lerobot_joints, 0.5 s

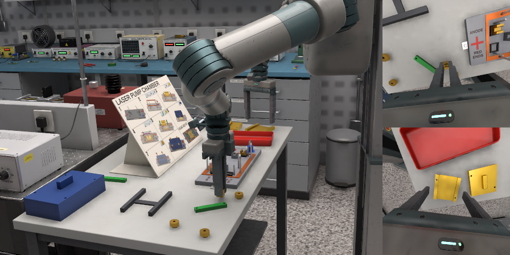R joints 74 85 -122 135 -130 59 2, 285 -434 56, 0 0 -100, 86 -52 0, 108. L joints 77 47 -123 129 -127 65 76, 382 234 31, 0 0 -100, -30 -96 0, 15. Torso joints 876. Base. Camera 223 1533 633, 17 -94 -29, -99 -16 -5
{"right_j1.pos": 73.6, "right_j2.pos": 85.3, "right_j3.pos": -122.1, "right_j4.pos": 134.7, "right_j5.pos": -129.6, "right_j6.pos": 58.9, "right_j7.pos": 2.3, "right_grip.pos": 85, "left_j1.pos": 76.7, "left_j2.pos": 46.6, "left_j3.pos": -123.1, "left_j4.pos": 128.8, "left_j5.pos": -127.1, "left_j6.pos": 64.8, "left_j7.pos": 76.4, "left_grip.pos": 12, "t1.pos": 876.0, "forward.pos": 0.0, "left.pos": 0.0, "turn_left.pos": 0.0}

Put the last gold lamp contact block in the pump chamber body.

{"right_j1.pos": 73.6, "right_j2.pos": 85.3, "right_j3.pos": -122.1, "right_j4.pos": 134.7, "right_j5.pos": -129.5, "right_j6.pos": 59.0, "right_j7.pos": 2.3, "right_grip.pos": 85, "left_j1.pos": 80.4, "left_j2.pos": 35.2, "left_j3.pos": -116.2, "left_j4.pos": 135.0, "left_j5.pos": -119.3, "left_j6.pos": 74.4, "left_j7.pos": 92.3, "left_grip.pos": 6, "t1.pos": 875.6, "forward.pos": 0.1, "left.pos": -0.1, "turn_left.pos": 0.0}
